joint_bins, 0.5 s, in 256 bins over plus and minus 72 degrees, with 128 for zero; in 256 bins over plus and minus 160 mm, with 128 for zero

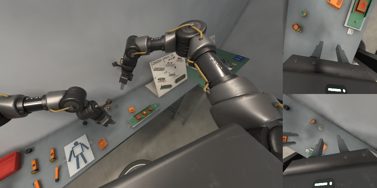R joints 104 18 -111 84 -55 12 -79, 624 -86 180, 16 29 -94, 87 -50 0, 43. L joints 86 20 -103 115 -60 -19 -70, 457 47 70, 15 -30 -94, -94 -35 -4, 43. Torso joints 737. Base. Camera 124 -29 631, 62 -24 -74, -36 -93 0

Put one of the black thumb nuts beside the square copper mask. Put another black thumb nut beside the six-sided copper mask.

118 109 133 127 132 112 142 100 127 162 127 139 133 129 106 99 128 128 128 128
